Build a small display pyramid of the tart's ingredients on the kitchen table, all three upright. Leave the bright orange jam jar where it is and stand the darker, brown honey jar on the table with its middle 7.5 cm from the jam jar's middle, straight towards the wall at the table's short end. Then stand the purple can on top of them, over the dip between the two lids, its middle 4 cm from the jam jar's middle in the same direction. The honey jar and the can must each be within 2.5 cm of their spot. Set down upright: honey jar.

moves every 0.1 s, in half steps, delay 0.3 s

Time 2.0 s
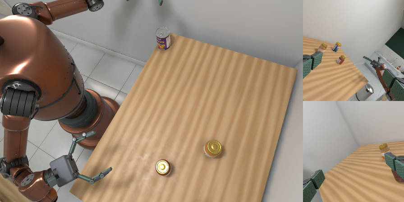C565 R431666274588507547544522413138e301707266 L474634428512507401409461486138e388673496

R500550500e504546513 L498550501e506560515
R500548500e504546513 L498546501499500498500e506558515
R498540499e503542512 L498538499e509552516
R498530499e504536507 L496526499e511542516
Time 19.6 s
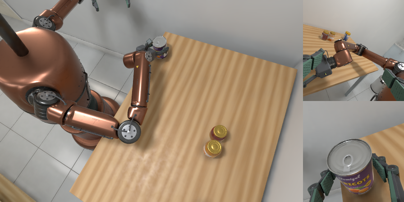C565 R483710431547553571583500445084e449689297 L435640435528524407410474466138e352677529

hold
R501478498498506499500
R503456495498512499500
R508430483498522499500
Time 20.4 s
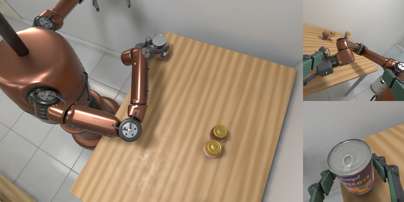C565 R484703429553554565578499437083e451685300 L435640435528524407410473466138e352677529

R547442391498534499500e492452450
R550448388497530497500e486458442
R551454386498528499500e482462436
R551462384496526499500e477466434
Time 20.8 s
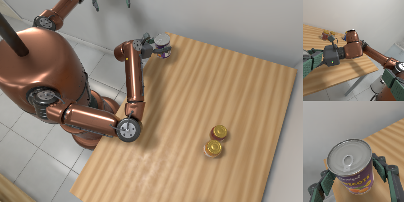C565 R489692417565554553565497424083e451678297 L435640435528524407410473466138e353677529

R551466384496526499500e474468430
R550468382498524499500e469468432
R551470384498522499500e465470433
R553474384498522499500e463472434
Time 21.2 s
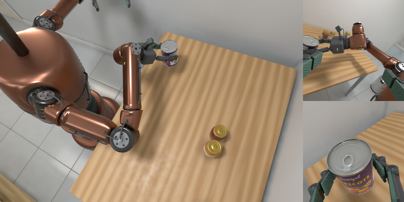C565 R499684394574555538549495413083e447670283 L435640435528524407410473466138e352677529

R551476384498520499500e460472438
R550478382498520499500e458472439
R553480384498518499500e457472443
R550480382498518499500e456472446
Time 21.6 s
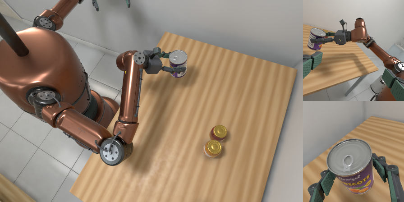C565 R509679373579555527537493407083e441665271 L435640435528524407410474466138e352677529

R550482382496518499500e460476455
R550482382498520499500e459472456
R551484384498518499500
R553488384498518499500
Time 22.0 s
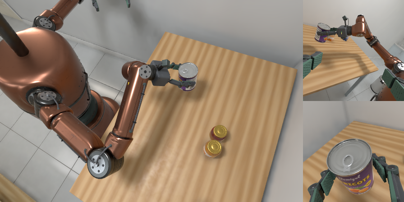C565 R517677354581556518527492404083e435661263 L435640435528524407410473466138e352677529

R550488382498516499500
R550490382498518501500
R551492384498516501500
R549496387498516501500
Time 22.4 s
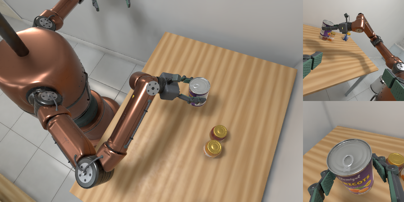C565 R528675331583556507515490402083e426656254 L435640435528524407410474466138e352677529

R548498389498516499500
R541502401498516499500
R536504415498514499500
R527512434498512499500
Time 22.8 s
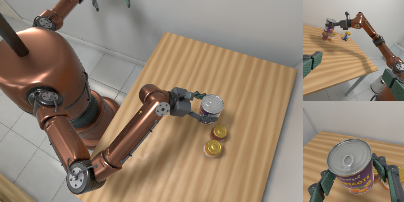C565 R537674312582557500507490401083e422654251 L435640435528524407410473466138e352677529

R520516451498510499500
R509512473
hold
hold
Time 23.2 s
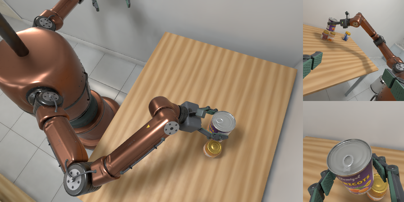C565 R545677295582557491497488401083e421655250 L435640435528524407410473466138e352677529

R496494501500500500500
hold
hold
hold
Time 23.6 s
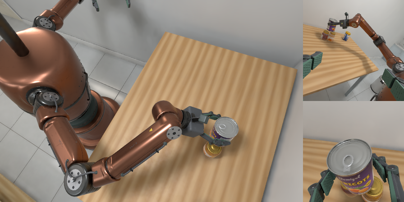C565 R546678292582556489495488401083e421655250 L435640435528524407410473466138e352677529

hold
R499494502
hold
hold
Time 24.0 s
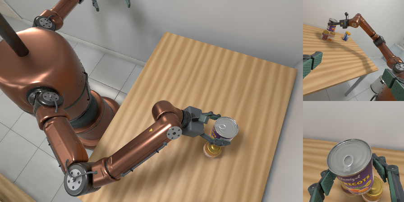C565 R545678292582557489495488401083e421655250 L435640435528524407410473466138e352677529

R496494501
hold
hold
hold
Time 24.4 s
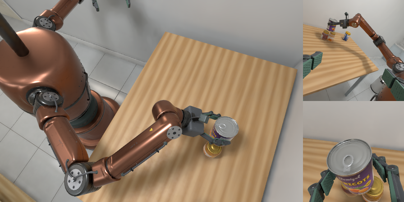C565 R546678293582557489496488401083e421655250 L435640435528524407410473466138e352677529

R498506499
R498516499
R498522499
R498520501
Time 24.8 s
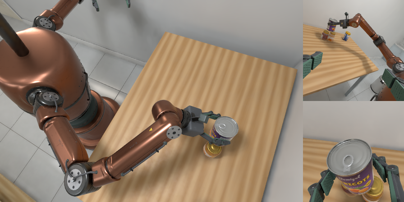C565 R545678293582557489496488401083e421655250 L435640435528524407410473466138e352677529

R498516501
R498510501
R498504501
hold
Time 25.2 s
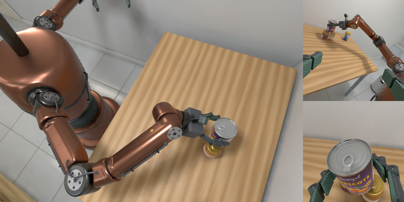C565 R546683292582557489496488401083e421656250 L435640435528524407410473466138e352677529

R496496501
hold
hold
R498498499501500502525
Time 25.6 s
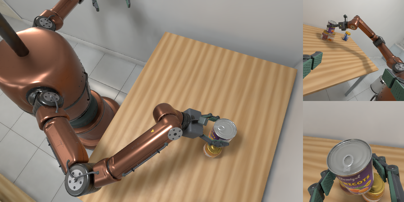C565 R546684292582557489496488401083e420657250 L435640435528524407410473466138e352677529

hold
hold
hold
hold
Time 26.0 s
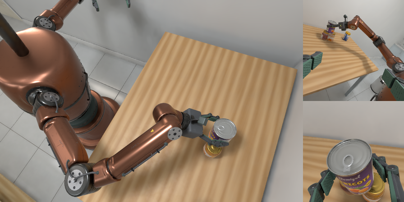C565 R546684292582557490496488401086e420656250 L435640435528524407410473466138e352677529

hold
R496498501
R484484502
R470468504
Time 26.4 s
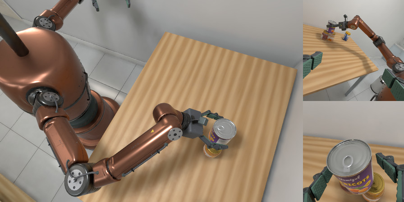C565 R545684292581557490496488401108e420656250 L435640435528524407410473466138e352677529

R452448507
R440438508502500499500
R432428509508504500500
R427424508512508499500
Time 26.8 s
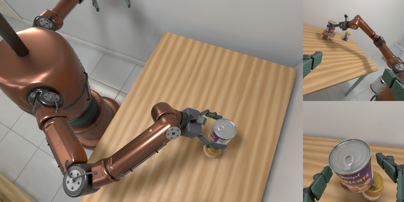C565 R543682293581557490496488401108e419655249 L435640435528524407410473466138e352677529

R430424509516510500500
R436432508516510500500
R445442505513508501500
R457456504506506500500
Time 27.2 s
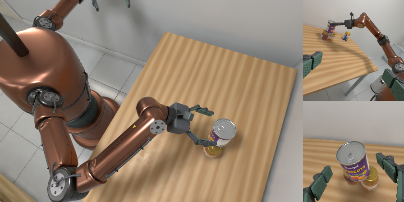C565 R530668294582557490493493401108e410643244 L435640435528524407410473466138e353677529

R474472503
hold
hold
hold
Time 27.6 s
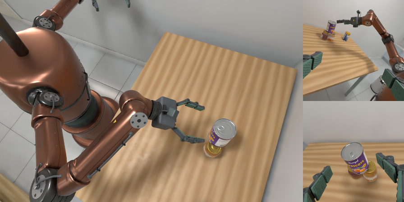C565 R521659295581557490488500401108e405638243 L435640435528524407410473466138e352677529

hold
hold
hold
R499500498
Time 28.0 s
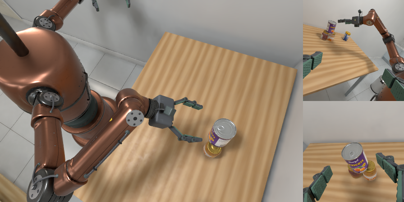C565 R520658295581557490488500401108e405637243 L435640435528524407410473466138e352677529

hold
R499500498
hold
hold
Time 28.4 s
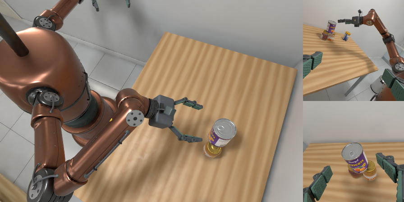C565 R520658295581557490488500401108e404637243 L435640435528524407410474466138e352677529

R500500500
hold
hold
hold
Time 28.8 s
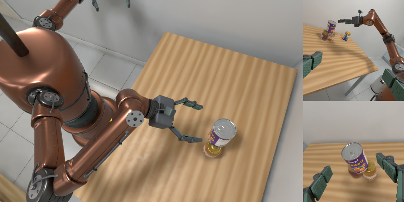C565 R520658295581557490488500401108e404637243 L435640435528524407410474466138e352677529

hold
hold
hold
hold
